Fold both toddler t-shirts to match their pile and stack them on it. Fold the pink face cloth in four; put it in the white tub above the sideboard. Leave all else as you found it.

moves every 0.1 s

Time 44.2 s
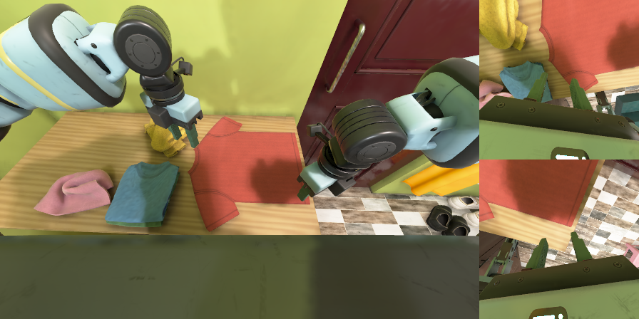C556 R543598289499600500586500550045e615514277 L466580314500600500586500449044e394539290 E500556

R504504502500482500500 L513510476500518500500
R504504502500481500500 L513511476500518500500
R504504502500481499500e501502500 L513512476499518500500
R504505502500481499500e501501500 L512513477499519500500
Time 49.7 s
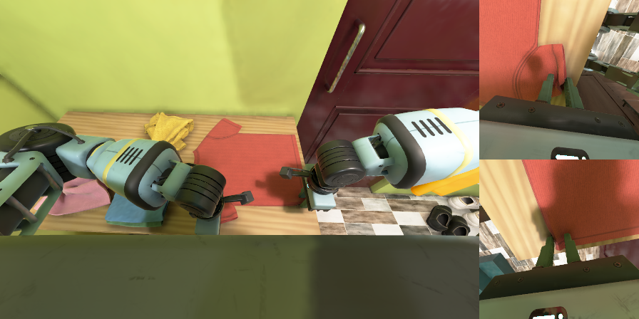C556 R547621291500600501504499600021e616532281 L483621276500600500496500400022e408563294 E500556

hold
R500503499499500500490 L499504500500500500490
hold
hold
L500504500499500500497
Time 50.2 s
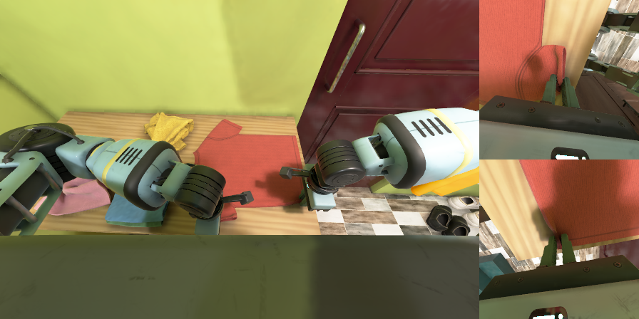C556 R547621291500600501503499600011e616532281 L483621276500600500496500400013e408563294 E500556

hold
hold
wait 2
R501503499499500500494 L500504500500500500495
R501503499499500500494 L500504500500500500495
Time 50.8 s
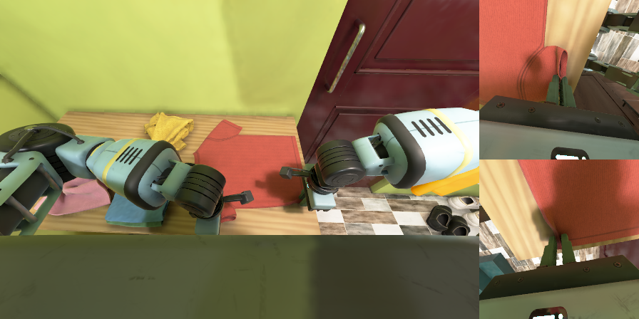C556 R547621291500600501503499600005e616532281 L483621276500600500496500400004e408563294 E500556

hold
hold
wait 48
R500502496 L499502497
R500500493 L499500494
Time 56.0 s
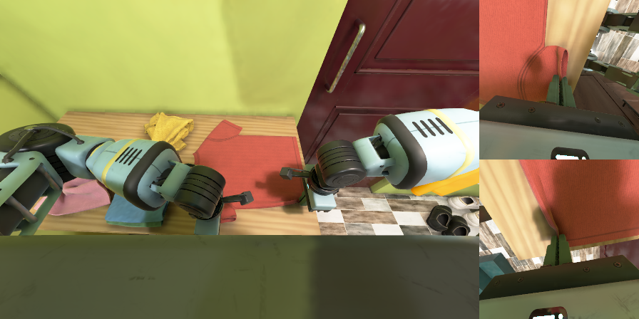C556 R547621290500600501503499600003e616532281 L482621275500600500496500400004e408563294 E500556

R500499490 L499498490
R500498489 L500496488
R500498488 L500496488
R500498488 L500497489
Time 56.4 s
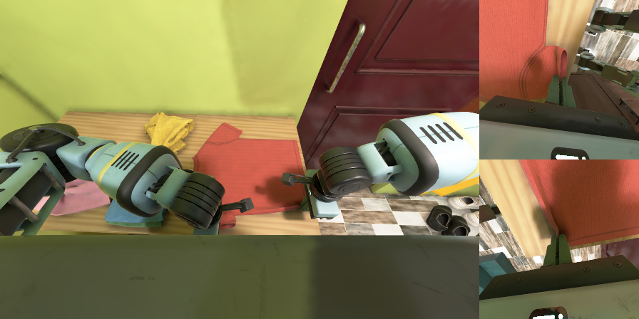C556 R547620285500600500504500600003e617532280 L482619270500600500496500400004e409564294 E500556

R500499490 L500498490
R500499492 L500499491
R500500495 L500499494
L500500498
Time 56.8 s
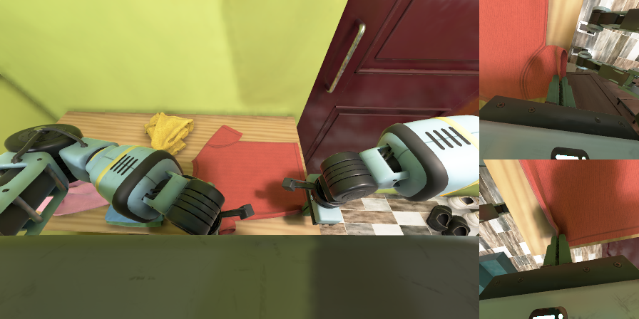C556 R547620282500600500503500600003e617532280 L482619267500600500496500400004e410564294 E500556

hold
hold
R499498501498500500500 L500495502498500500500
R499496501496500500500 L500489503496500500500
R500495502495500500500e499493500 L500485505495500500500
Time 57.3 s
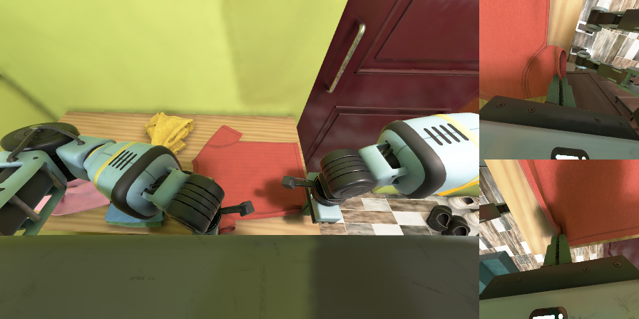C556 R547619283500600497503503600003e617531280 L482616268500600497496497400004e409563294 E500556

R501496502494500500500 L500485507495500501500
R500495504494500500500 L500485510494500501500
R500495504493500500500 L500485512493500500500
R500495505493500500500 L501485514492500500500
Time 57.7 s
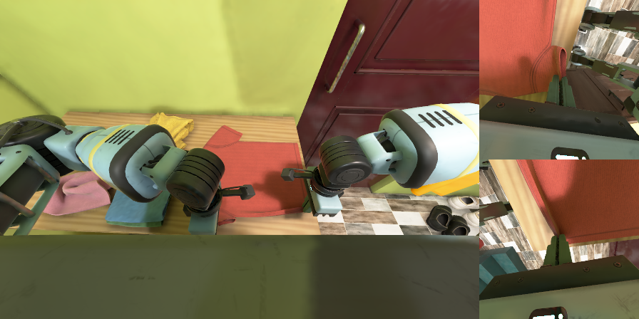C556 R547617284500599490504510599003e616530280 L482611271499599490496490401004e407559295 E500556

R500496506492500500500 L501486516492500500500
R501496507492500501500 L501488521492500500500
R501497508492500501500 L500489526492500501500
R501497510491501500500 L501489531492500501500
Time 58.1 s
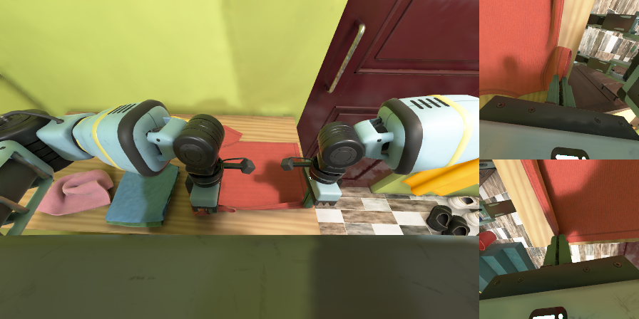C556 R547615287499597477503523597003e616530281 L483604281499597476496476403004e406556295 E500556

R500497511491500500500 L501491534491500500500
R500498511491500500500 L501495535491500500500
R500500510491500500500e492502507 L501500533492500500500e510498504
R501501511491500500500 L502505533492500500500e513500505
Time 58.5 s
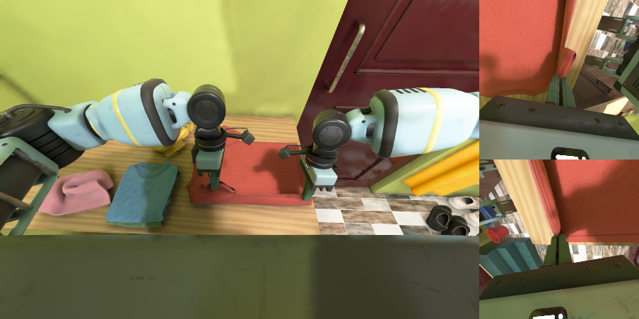C556 R547614291499593464504536593003e613531284 L483602295498593464496464407004e409555296 E500556

R501502511492500500500 L501509532491500501500e516503505
R500503510492500501500 L501512528491500501500
R500503509492500501500 L501513525492500500500
R500503506492500500500 L501514521493500500500
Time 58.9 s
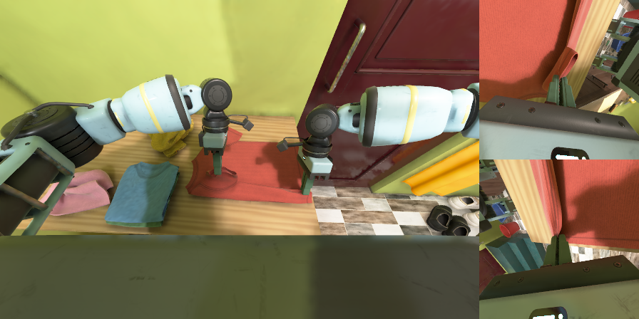C556 R547615296498588452503548588003e609534286 L484606308498587451497451413004e417557298 E500556

R500503505492500500500 L500513518493500501500e518501503
R500503505493500500500 L500513514493500501500e518496504
R500503504493500500500 L501513513494500500500e517499503
R501503503494500500500 L500513510494500500500
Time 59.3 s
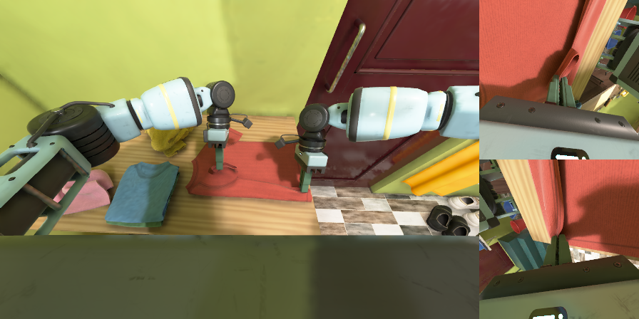C556 R547616298498582442503558582003e606538289 L484612315497582442497442418004e425558299 E500556

R500503503494500501500 L500512508495500500500
R500503502495500500500 L500511506495500500500
R500503501496500500500 L500511505496500501500
R501502500497500500500
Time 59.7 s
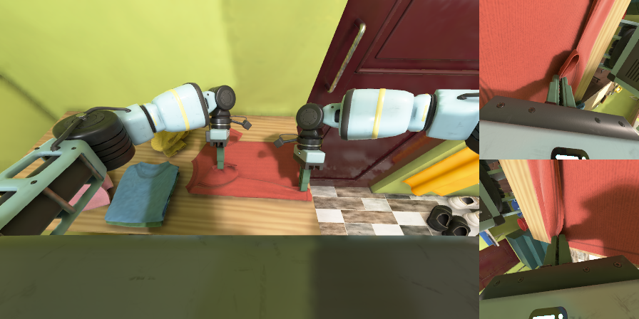C556 R547617299498577436503564577003e603540290 L484617318497577436497436423004e431561299 E500556

L501502500499500500500
R500500500 L500500500
L500500500500500500500
hold
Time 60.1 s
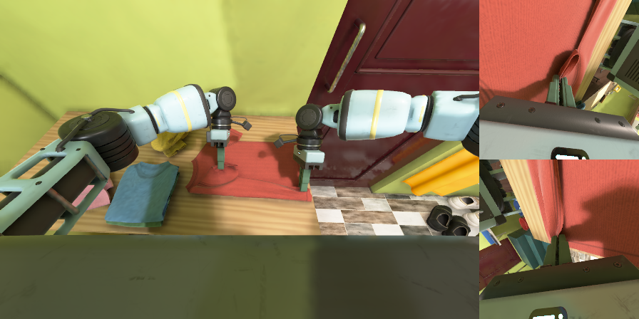C556 R548618299498576435503565576003e603541291 L484617318497576436497435424004e432561299 E500556

hold
R500500500500500500519 L500500500500500500518
hold
hold
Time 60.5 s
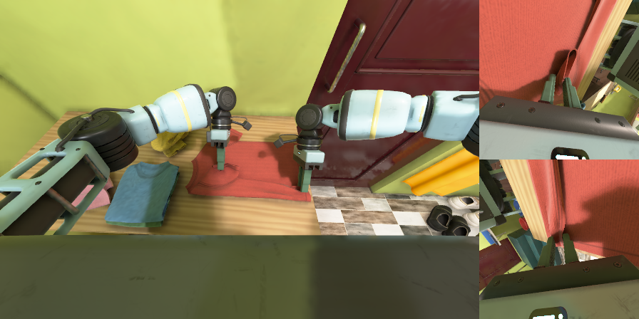C556 R548617299498576435503565576021e603541291 L484617318497577436497436424022e432561299 E500556

hold
hold
R500500504502500500500 L500500504502500500500
R500499509505500500500 L500499509504500500500
R501498512507500500500e499489500 L500498512507500500500
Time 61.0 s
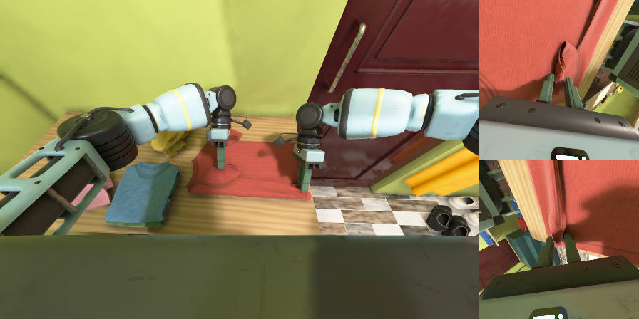C556 R548617300498578437503563578022e603540291 L484617319497578437497437422022e432560300 E500556

R501497513509500500500e501488499 L501497513509500500500
R500495513511500499500 L501496513510500499500
R500494513512500499500 L500496513512500499500
R500492514513500500500 L500493513513500499500
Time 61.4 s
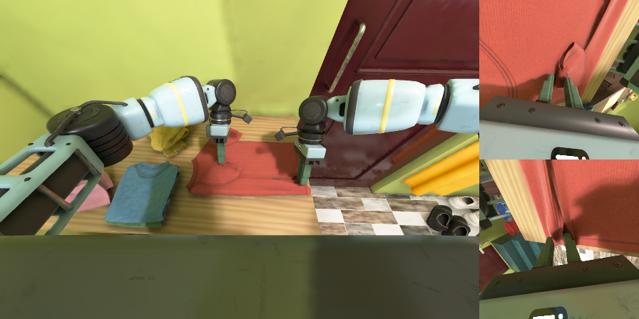C556 R548616305499586449503551586022e604535290 L484616324498585448497448415022e430557300 E500556

R501492513513500500500 L501492512513500500500
R501491514513500499500 L501492512513500500500
R500490514512500499500 L501490513512500499500
R500490513511500500500 L499490512511500499500
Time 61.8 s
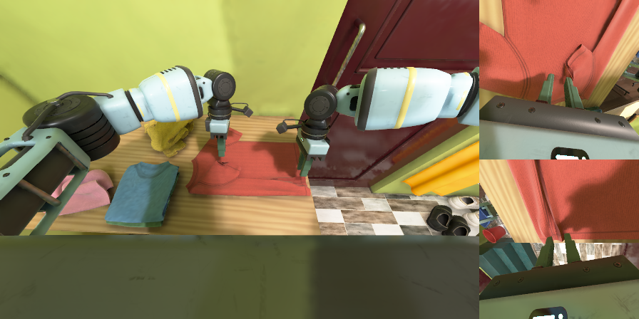C556 R548611312499595468504532595022e607531288 L485612331498595467496467406022e425553300 E500556

R501490512510500500500 L500489510510500500500e492487500
R501490511509500500500 L501490508509500500500
R500491509507500500500 L500491507508500500500
R500494506505500500500 L500494505505500500500
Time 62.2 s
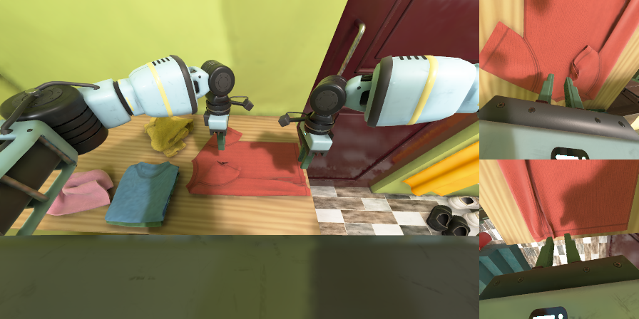C556 R548608316499598480504520598022e609527286 L485608334499598480496479402022e422548301 E500556

hold
hold
hold
R500500507501500499518e496497502 L500500507501500500518
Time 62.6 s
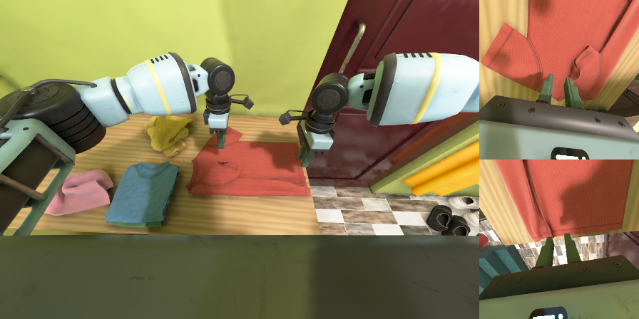C556 R548607317499599483504517598022e609527285 L485607335499598482496482402022e422548300 E500556

R501501514502500499500e493497504 L500500515502500500500
R501501519503500500500 L501501520503500500500
R502502520503500500500 L501503522504500500500
R502502521504500500500 L502502523504500499500
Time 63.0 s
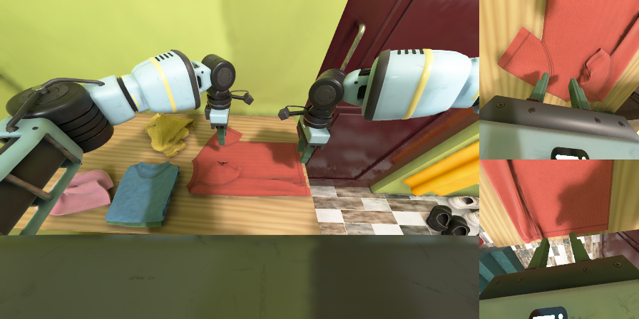C556 R549607325500599487504513599040e607527287 L485607343499599486496486401040e426548301 E500556

R501503522504500500500 L502502524504500499500
R501504523504500500500 L501504524505500500500
R501505523505500500500 L501505524505500500500
R502506521505500500500e493500504 L501506523505500500500
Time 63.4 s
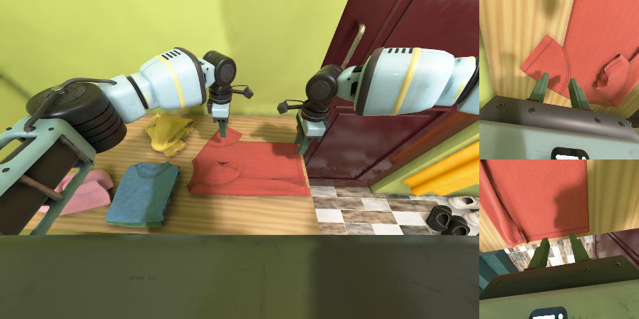C556 R549609334500600493504507600040e604529289 L486609353499600493496493400040e433549302 E500556

R502507520505500499500e492502505 L501506522505500500500
R501507518505500499500e494504504 L501507520505500500500
R500509516504500500500e494505504 L501509518504500500500
R500512515 L501512516
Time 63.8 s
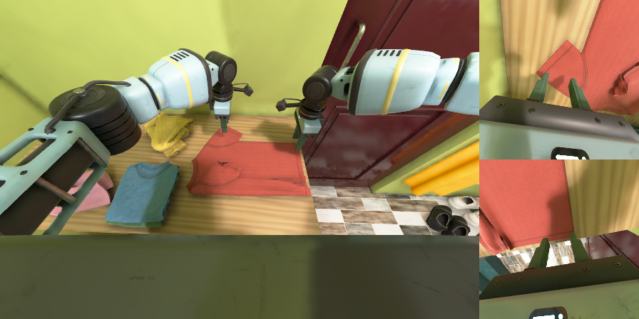C556 R550612342500600499504501600040e601530291 L486612362500600499496499400040e440550301 E500556

R501517512 L501517513
R501519509 L501519511
R500517507 L501518509
R500510504 L500511505
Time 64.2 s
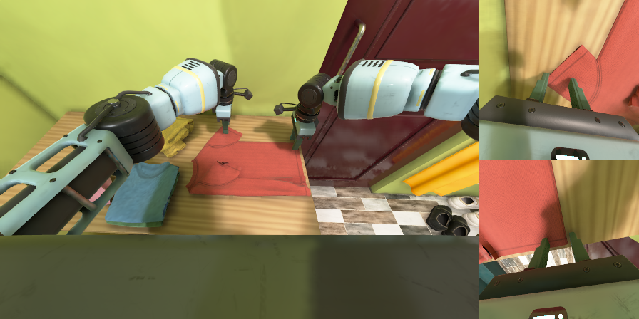C556 R550619347500600500504500600040e598535293 L487619367500600499496499400040e451554300 E500556

hold
R500500500
hold
hold
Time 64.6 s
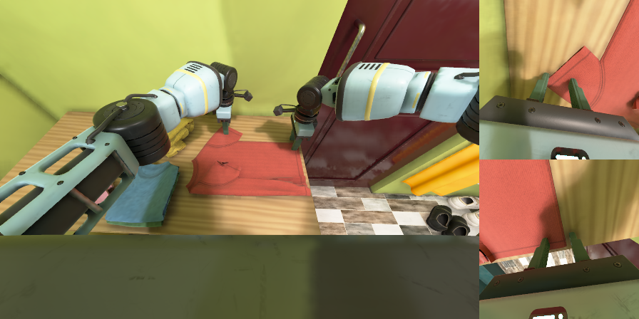C556 R550620347500600500504500600040e598536293 L487620367500600500496500400040e452554299 E500556

R500501500 L500501500
R500502500 L500502500
R500503500 L500503500
R500503500 L500503500
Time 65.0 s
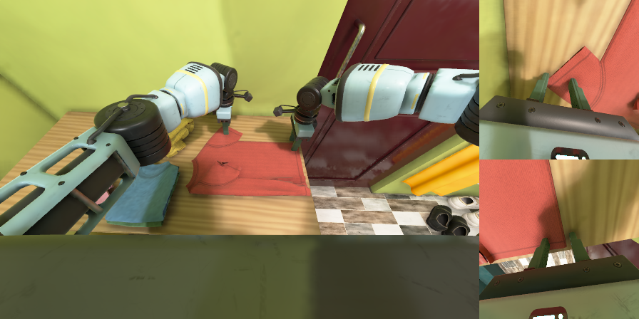C556 R550621347500600500504500600040e597536294 L487621367500600500496500400040e453555299 E500556

hold
L500503500
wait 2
R500502500500500500487 L500503500500500500490
L500503500500500500490
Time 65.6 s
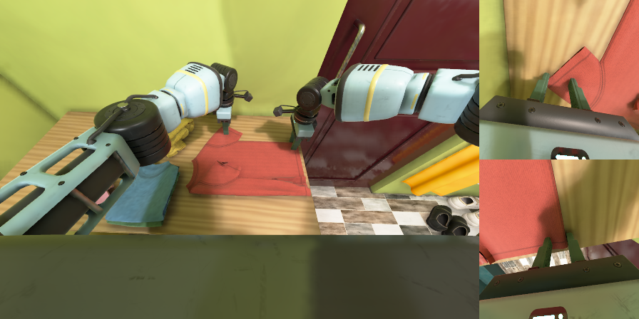C556 R550621347500600500504500600027e597536294 L487621368499600500496500400031e453555299 E500556

L500503500500500500490
L500503500500500500497
hold
hold
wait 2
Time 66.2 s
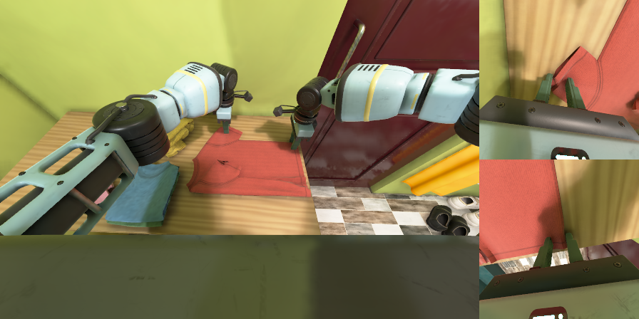C556 R550621347500600500504500600027e597536294 L487621367499600500496500400027e452555300 E500556

R500502501500500500490 L500503500499500500490
R500502501500500500490 L500503500499500500490
R501502501501500500493 L500503500500500500497
hold
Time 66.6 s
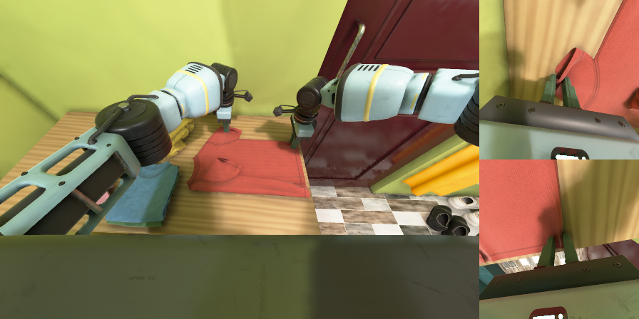C556 R550621347500600500504500600014e597536294 L487621367499600500496500400014e453555299 E500556

hold
hold
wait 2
R501502501500500500493 L499503500500500500493
R501502501500500500493 L500503500500500500493
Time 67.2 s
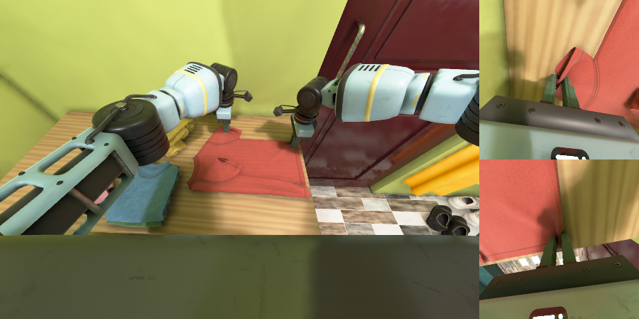C556 R550621347500600500504500600006e598536294 L487621367500600500496500400007e452555300 E500556

R500503500500500499494 L500503500499500500493
R500503500 L500503500
L500503500500500500500
hold
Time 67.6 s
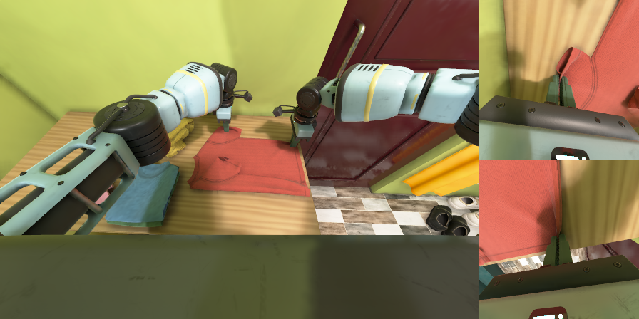C556 R550621347501600500504500600003e597536294 L487621367500600500496500400004e452555299 E500556

hold
hold
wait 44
R500499499501500500500 L500496499501500500500
R500496499503500500500 L500489497503500500500
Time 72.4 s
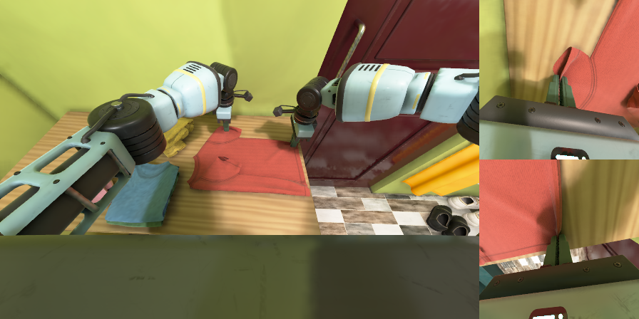C556 R550620347501600501504499600003e598536293 L487620367499600501496501400004e450554300 E500556

R500493498504500500500 L499483495504500500500e467487505
R500492496504500500500 L499481492504500500500
R500491495505500500500 L500480490505500500500
R500492495505500500500e507489495 L500481488505500499500
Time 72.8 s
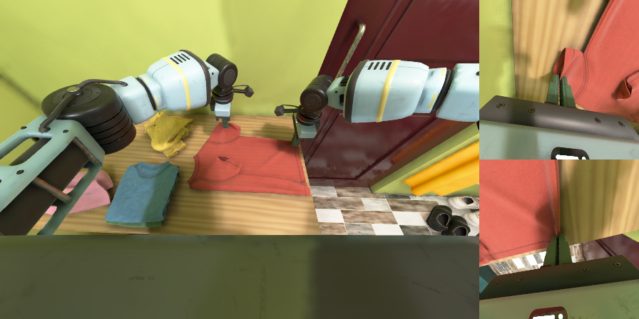C556 R550617345501600509504491600003e601533291 L487611363499600509496509400004e437549302 E500556

R500493494506500500500e506487495 L499483486505500499500
R499493493506500500500e508490494 L499485484506500499500
R499493490506500500500 L499486478506500500500
R499494489506500500500 L500487473506500500500
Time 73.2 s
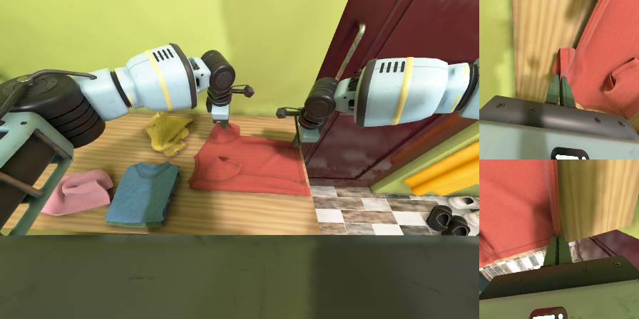C556 R549614342501598518504482598003e605528289 L486604355500598518496518402004e424544301 E500556

R499494487507500499500 L500488469506500500500
R499496486507500499500 L499491467506500500500
R499498486507500500500 L498495467507500500500e479492495
R500499486507500500500 L499500467507500499500e482494495
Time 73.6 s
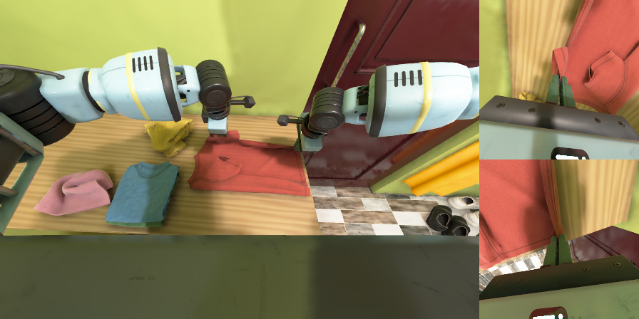C556 R549612336501596528504472596003e609526286 L485601341500596528497528404004e414541299 E500556

R500502486506500500500 L499505469506500499500
R500503487507500500500e508505495 L499509471506500500500
R500505488507500499500e508510496 L499513473507500500500
R499504490506500499500e507511497 L500513476506500500500
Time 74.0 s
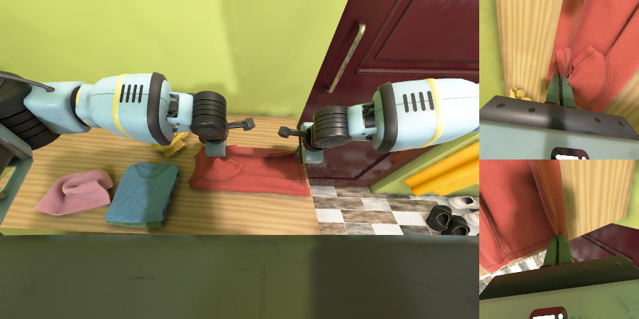C556 R549614331502593538503462593003e612528284 L485606329501592538497538408004e409542298 E500556

R499504492505500500500 L500513479505500500500
R500506493504500500500 L499514483504500500500
R500504494504500500500 L499512486503500500500
R500504494503500500500 L500512488502500500500
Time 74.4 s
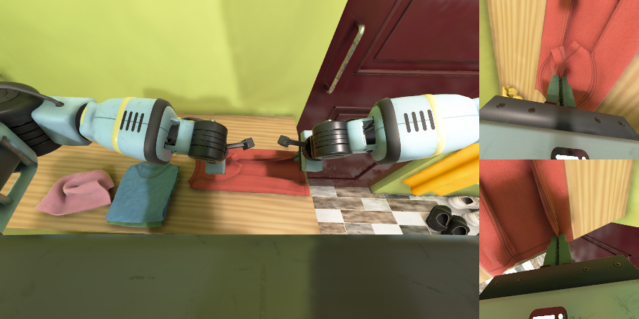C556 R549616328502590544503456590003e614531283 L485611322501590543497543410004e408546297 E500556

R500505496502500500500 L500512490502500500500
R500505497502500500500 L500511492502500500500
R500504498502500500500 L500510493502501500500
R500503498502500500500 L500509494502500500500
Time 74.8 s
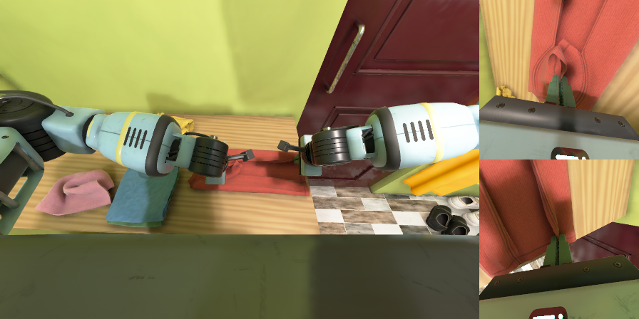C556 R549617327502589546503454589003e614533283 L485616318502589546497546411004e409549297 E500556

L500505497
R500501499 L500502499
hold
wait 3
R500500500497500500515 L500500500498500500514
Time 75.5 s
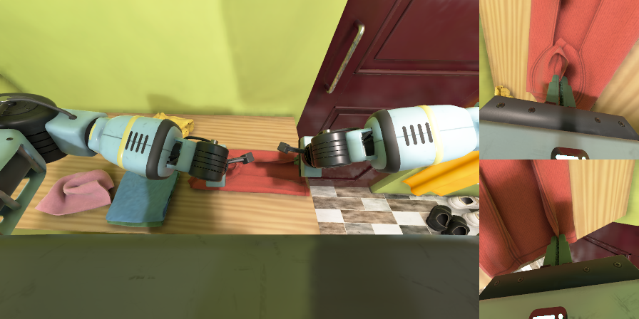C556 R549618326502588547503453588003e614534283 L485617318501588547497547412004e409550297 E500556

R500500500495500500500 L500500500495500500500
R500500499493500500500 L500500500493500500500
R500501498492500500500 L499501498492500501500
R500501498491500501500 L500501497491500501500
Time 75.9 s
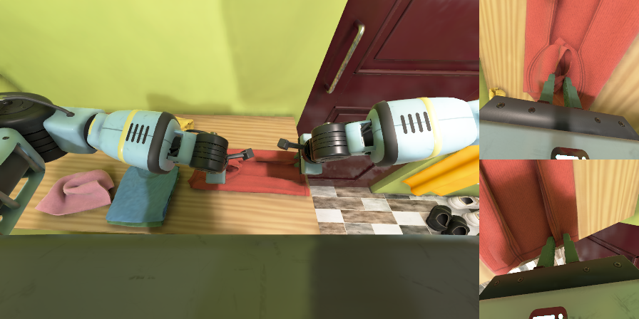C556 R549618326502592538503462592018e614532283 L485617317501592538497538408018e409550297 E500556

R500501497490500501500 L500501496490500500500
R500501496489500500500 L500501494489500500500
R499501494488500500500 L499502492488500500500
R499502491487500500500 L500501489487500500500
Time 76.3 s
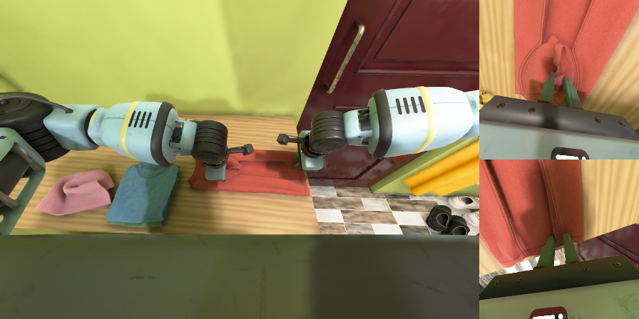C556 R549619324501597523504477597018e612531284 L485618315501597523497523403018e408550297 E500556

R500502489486500501500e496498503 L500501487486500501500
R500501487488500501500e497497502 L500500485488500501500e500500501
R500499486491500500500 L499499485491500500500e500497500
R499497488493500500500 L499497486493500500500
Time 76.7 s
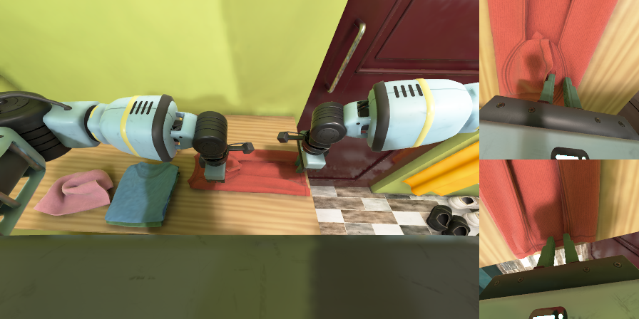C556 R549618318501600506504494600018e611530284 L484617309500600506497506400018e409549297 E500556

R499498490494500500500 L499498488494500500500
R500492493496500500500 L500493492
R500487494 L500490494499500500500
R500484495 L500486495
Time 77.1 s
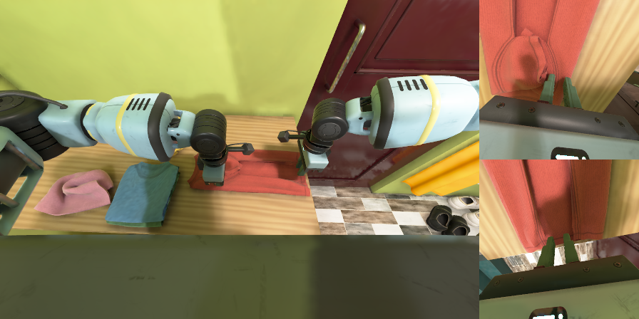C556 R548615315501600500503500600018e612529284 L484614305500600500496500400018e408548297 E500556

R500483497 L500484496
R500482498 L500484497
R500484499 L500486498
R500490500 L500491500
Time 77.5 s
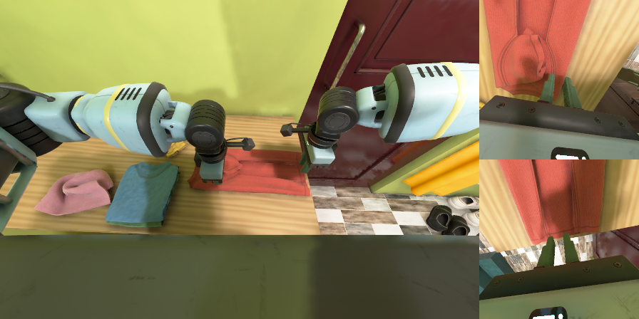C556 R548608314501600500503500600018e613525282 L484608303500600500497500400018e407545297 E500556

hold
R500500500 L500500500
hold
R499501500500500500540 L499500501500500500540
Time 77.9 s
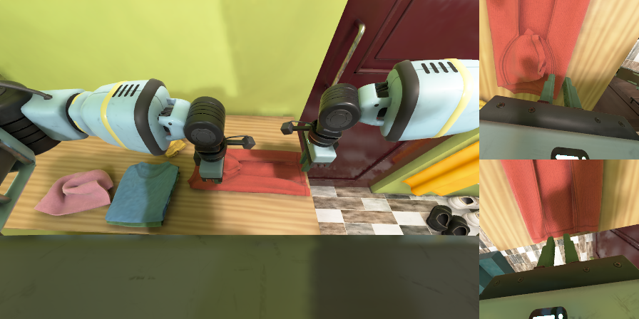C556 R548607314501600500504500600018e614525282 L484607303500600500496500400018e407545297 E500556

R495501502500500500540 L495500507500500500540
R491500503500501500540 L491501514500501500540
R488501504500501500540 L487501518500501500540
R486502505500500500540e487498509 L486501520500500500540
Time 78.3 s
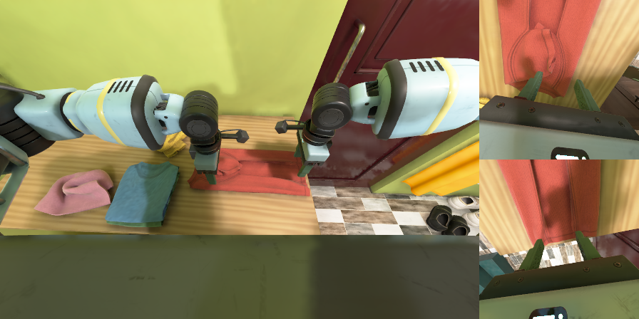C556 R544607315501600500504500600069e611525284 L480607309500600500496500400070e405545296 E500556

R485503505500500500538 L486502521500500500537
R486504505500501500500 L486503521
R488506503 L487504519
R491506503501501500500 L489504517500501500500
